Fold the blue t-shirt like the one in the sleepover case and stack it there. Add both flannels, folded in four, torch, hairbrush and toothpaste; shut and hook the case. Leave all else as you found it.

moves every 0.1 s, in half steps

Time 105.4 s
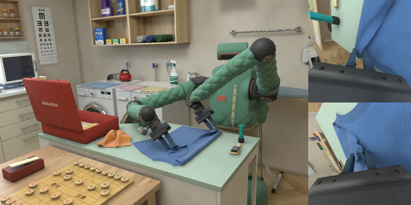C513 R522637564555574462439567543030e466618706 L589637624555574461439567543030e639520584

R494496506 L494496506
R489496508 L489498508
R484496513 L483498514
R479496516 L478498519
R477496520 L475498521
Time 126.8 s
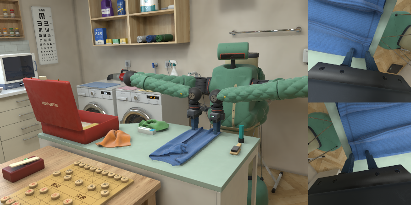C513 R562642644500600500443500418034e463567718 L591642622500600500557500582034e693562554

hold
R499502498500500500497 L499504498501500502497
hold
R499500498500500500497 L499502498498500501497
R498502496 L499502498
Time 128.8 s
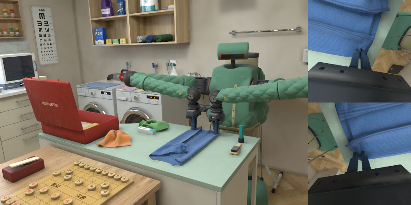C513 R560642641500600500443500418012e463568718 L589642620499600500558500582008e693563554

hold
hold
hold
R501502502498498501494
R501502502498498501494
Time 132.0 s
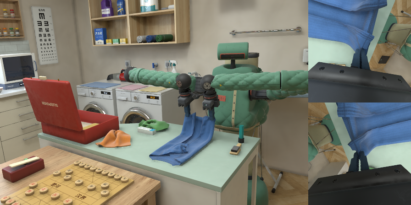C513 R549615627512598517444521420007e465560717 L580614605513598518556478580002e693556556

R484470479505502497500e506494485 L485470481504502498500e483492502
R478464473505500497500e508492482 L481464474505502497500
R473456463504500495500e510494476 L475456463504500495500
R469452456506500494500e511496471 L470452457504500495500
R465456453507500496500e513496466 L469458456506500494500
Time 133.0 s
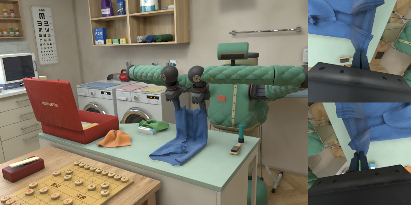C513 R534598606519594528446534423006e470556705 L565598584520594527554466577002e680551558

R467484456505500497500 L468484454505500497500
R470490457507500496500 L470490457505500497500
R472502461507500496500 L473502460505500497500
R478516464504500495500 L476516465504500495500
R479530470504500495500e511526462 L478530469504500495500e456526499
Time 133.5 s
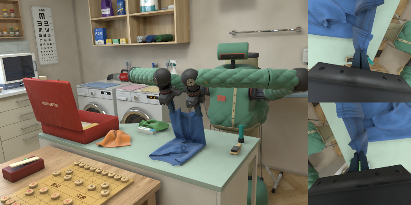C513 R525599594524591533448541425006e474558697 L557599572523592533553460575002e671555558

R479542470505500497500e511528462 L479540470504500495500e458530498
R480546472504500498500e512534459 L480546472505500497500e460536497
R480550472505500497500e512540459 L482550471505500497500e459542495
R479548470505500497500e514540458 L481548469505500497500e458542498
R481542469505500497500e517536456 L478542469504500495500e453538501
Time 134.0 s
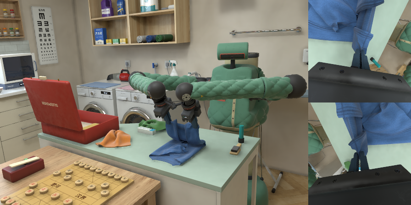C513 R520610586526589537449546427006e476565689 L551610564526589537551455573002e664561557

R479540470504500498500e520526457 L479540470504500495500e451538502
R476538470504500498500e526506456 L478536469504500498500e449536503
R477536467505500497500e530508451 L477538467504500498500
R477536467505500497500e530522447 L477536467504500498500
R477536467504500498500 L477536467504500495500
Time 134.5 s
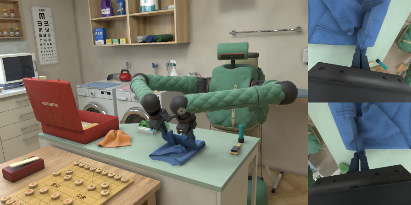C513 R513622576529586542450551430006e481567681 L544622554529586541550450571002e654568557

R478532469504500498500 L478534469504500495500
R479530470505500497500 L479528470504500498500
R480526472504500495500 L480526472504500498500
R480522472504500498500 L482522471504500495500
R481522474504500498500 L481522474504500495500e436530521
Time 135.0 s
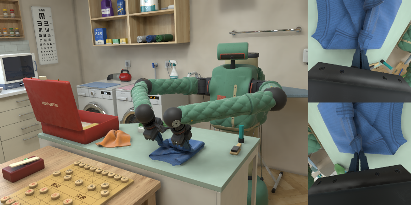C513 R507630568532583545452555432006e486574672 L539630546532583545548444568002e644576560

R481520474504500498500 L481520474
R482518476504500498500e542530447 L482516476502500499500
R482514476504500498500e546530443 L484512475504500498500
R484510475e548528442 L484512475
R486508478502500499500e547528449 L486510478501500497500
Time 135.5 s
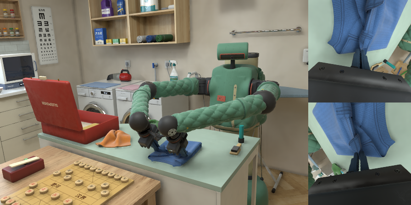C513 R502635561534581548453558434006e493579663 L534634539533581548547442567002e633580563

R489504483e545524453 L489506483e437516527
R492502489e540522457 L493500488e445508525
R494498494e537518464 L496496493500500500500e452510521
Re529518470 L499498498e458516519
R500498500 L500498500
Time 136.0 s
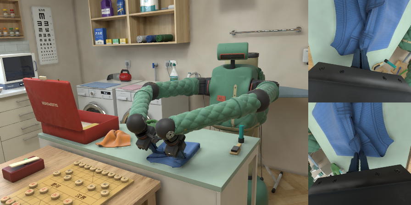C513 R500636558534581548453559434006e497579658 L532635536534581548546441567002e627578566

R501498502
hold
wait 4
R502498504500498500522 L504496503500502500526
R504496503 L504496503501502502500
R503494501
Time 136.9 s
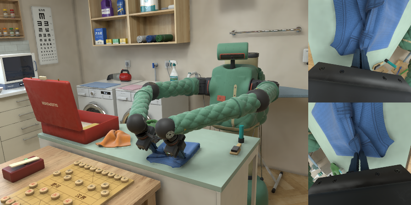C513 R500636558534581548454559434011e497579658 L532635536534581548547441566006e627578567

R502492499 L503496501
R500492500e530510468 L500494500
R497490495499500503500 L496490493498500501500
R492488489497500504500 L492488489496500502500
R490486485495500503500 L491486487495500503500
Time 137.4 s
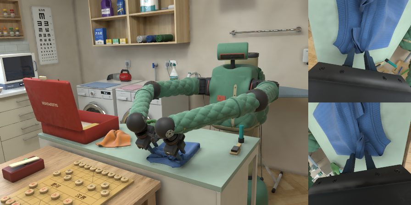C513 R499634556533581548453558433028e500577656 L531634534533581548547442566028e625578568

R489484488493500504500 L492482486494500506500
R491476487490500508500 L492476486490500508500
R491472487489500508500 L492472486489500508500
R494474489489500508500 L494474489488500507500
R494480494490500508500 L495480491489500506500e470500516
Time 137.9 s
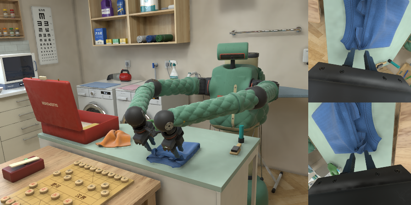C513 R496629552528587541450550429028e501573656 L528629530528587540550451571028e625574568

R498484496493498504500 L499486498493498504500e478500514
R499484503495496503500 L505484504497496504500
R503480505493494504500 L511480508497494504500
R501474506492494507500e510492497 L515476510495494503500
R501470506490490508500e510486497 L518468515493490504500
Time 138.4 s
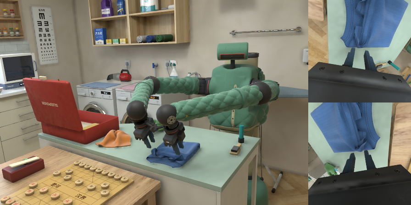C513 R496625551523590536451543424028e499569659 L529625530524590537549456575028e630569567

R502464508486488508500 L519464517492488507500
R504466507486486508500 L522464520492486507500
R501468506488484507500 L521470522493484504500
R503476505489482506500 L520474521495482503500
R505478504489482504500 L520480523495482503500
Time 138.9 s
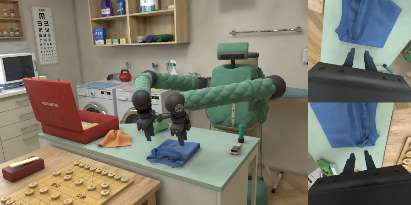C513 R496617553512595528460531414028e495561665 L534617535516593533540463584028e645561562

R506484503490482503500 L522484527495480503500
R506488503492480502500 L524488530496480502500e528492494
R509492504492478502500e508504489 L524492532496478502500
R511494503492476502500e507504492 L525492537496476500500
R514494504492472502500e506506490 L528494542496472502500
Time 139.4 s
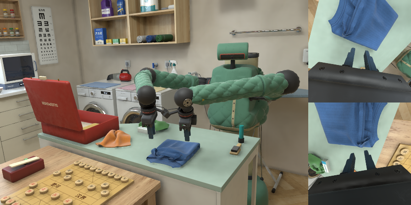C513 R498615553505597522476523406028e493557669 L540615542508595531524468592028e658556560

R517496502494470501500e506510490 L528494546498470501500
R517496502494470501500e504512491 L528494546498468501500
R520496503493468499500e502512492 L526494552497468499500
R522496502493466499500e503514494 L527496554497466499500
R523494501493464499500e504512491 L525494555497464499500
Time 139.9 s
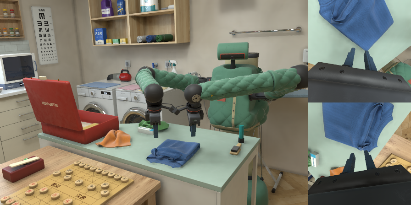C513 R502615553500598517501517402028e492556671 L546615554500595530499470595028e673550559

R528496501493462499500e505512488 L524494556497464499500
R530496500495462498500e507512487 L520494557497464499500
R531496499495462498500 L516496555498462501500
R531496499495462498500 L514494554498462501500
R531498499496462497500 L511496553499462498500
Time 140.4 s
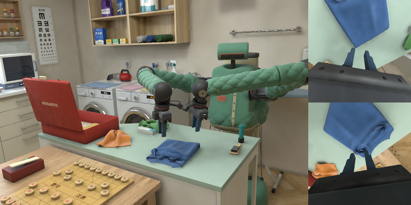C513 R510614552495599510538511408028e491555672 L552614569489596525464473589028e684544560

R530498497496464497500 L506496549499464498500
R529496495497464499500e512512480 L502498545500464500500e499482507
R529496498499466498500e514506481 L498496542500464500500
R529496498499466498500 L496496539500466500500
R525498495499466498500 L491496534500468500500
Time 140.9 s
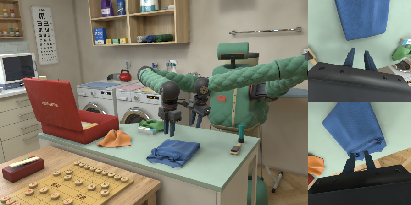C513 R518614551494600507564510424028e492556671 L552614579483596520439474575028e686537563

R524498494500468500500 L489498529500468500500
R525498495500468500500 L486498528500468500500e476480511
R524498498500468500500 L485498527500468500500e474478512
R526498502500468500500 L482496526500468500500e472480511
R526498502500470500500 L480498522501468502500e472484511
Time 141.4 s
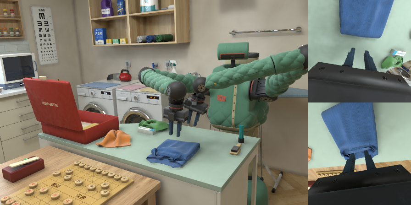C513 R525614549492600505585510449028e493557668 L549614587478596514418474551028e683529567

R526500502499470498500 L479500520501468502500
R525500504499468498500 L479500520501468502500
R523500508498468501500e504510491 L478500519501470502500
R524500510498468501500e504508491 L475500516501470502500
R524500510500468500500e503510494 L475500513499468503500
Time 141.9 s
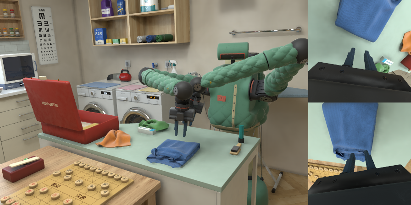C513 R531615550491600502596509475028e494557668 L543615591473596508407472525028e677522572

R521502514500470500500 L474502512499470503500
R521502514500470500500 L475502509500470504500
R519502514500470500500 L474502507500468504500e459480520
R518502515500470500500 L474502507500468504500e454478525
R514502517499470498500 L475502505499470503500e453482523
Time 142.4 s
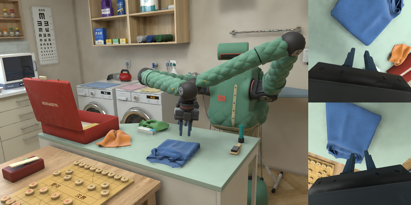C513 R536616552490600500600510500028e492558669 L537616593469595501405469500028e669513579

R514502517501470497500 L476502502499472503500e456488520
R511502517502474499500 L478502501499474503500e463504504
R512502514500478500500 L482502501498478505500e474522489
R508502510500484500500 L488502500497484504500e480522488
R507500508500488500500 L491498500499488503500e479514495
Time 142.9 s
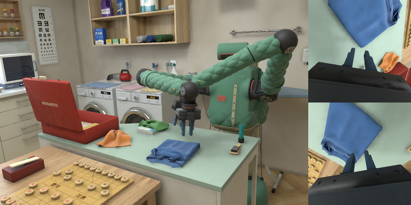C513 R539618556491600498596509525028e490559672 L531618593467594492409466477028e663511582

Le482510496
hold
hold
hold
R501498502
L501498502
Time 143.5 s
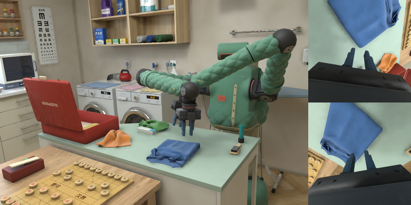C513 R540618557492600498596509527028e490559672 L530618593467594491409466475028e662511583

B500498501
B499493504
B499487509
B498480515
B498473520
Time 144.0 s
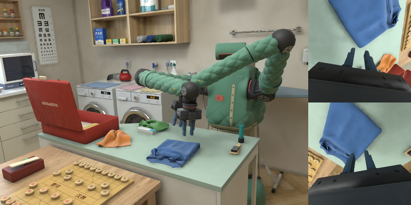C513 R541618557492600498595509530028e487559671 L530618593467594490410466472028e662511587

B497466524
B497460528
B497454532
B497449536
B496443540
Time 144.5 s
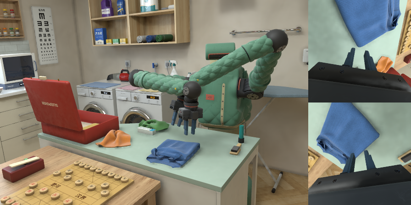C513 R543618560492600497591509541028e478559667 L528618594468594487414466462028e660511602

B496439543
B496435546
B496434547
B496430549
B497429550
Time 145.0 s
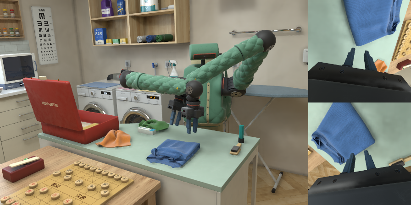C513 R546618565493600495583509556028e464559659 L526618596471594481422466448028e655511626

B497428551
B496428551
B496430549
B496430549
B496434547
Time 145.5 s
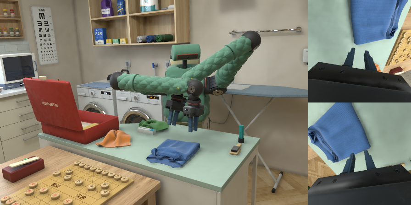C513 R549618570494600494571509570028e450559648 L523618597475594476433466435028e644511650

B496437545
B497440543
B497444539
B497449536
B497454532
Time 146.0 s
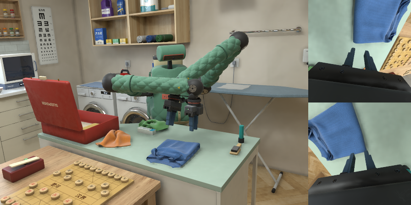C513 R550618575495600493560509580028e441559637 L520618597479594473443466425028e632511668

B497461528
B497467523
B498474518
B499481514
B499488509
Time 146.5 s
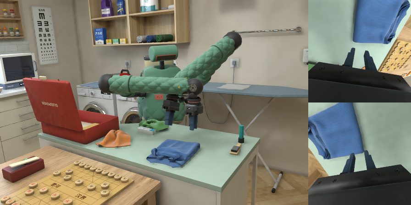C513 R550618577495600493554509584028e437559631 L519618597481594472448466422028e625511677

hold
hold
hold
hold
hold
R498502501500500500507 L500502500500500500507
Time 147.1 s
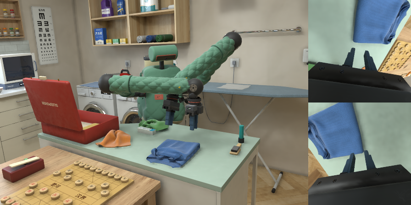C513 R550618577495600493554509584028e436559630 L519618598481594472449466421028e624511678

R500508500502500499500 L504508498
R503516496 L507516496
R504522495502500499500 L506524494
R504530495503500496500 L508530493502498499500
R503534494 L509534491e510548467
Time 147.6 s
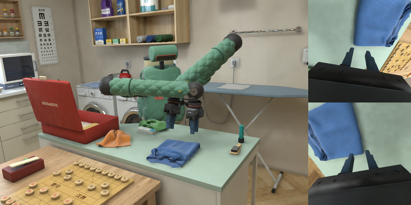C513 R551623576496600495554506584035e437563629 L521623596481594472449466421035e625514675

R503538494504500498500 L509538491e520562462
R504538495 L507540492
R503538496502498499500e510532492 L505536493501500502500
R501538497501500497500e508532493 L502536495
R499532498501500497500e511528494 L503534496e501544472
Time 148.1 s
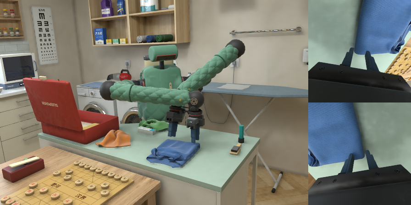C513 R552634574498600497554504584035e438569628 L522634593481594473449467420035e627523670

R498526501 L499528498e505548472
R498518501 L500520500e508548473
R500512500 L500512500502500499500e507544476
L499506503e504534482
R499500503 Le501524486
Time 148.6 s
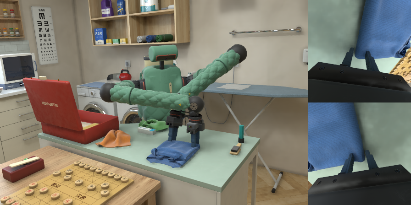C513 R552639574498600497554503584035e438572627 L523639593481595474449468420035e629530666

hold
hold
hold
R501500502 L500498500
R501502502 L500500500
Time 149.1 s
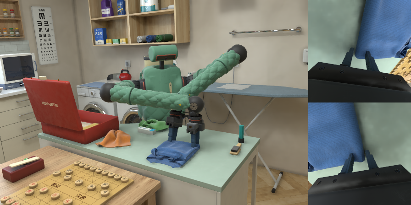C513 R552640574498600497554503584035e438572627 L523640593481595474449468420035e630530666

R498502501 L498502501
R498502501 L498502501
R499502503 L498500501
L498500501
R499500503 L498502501
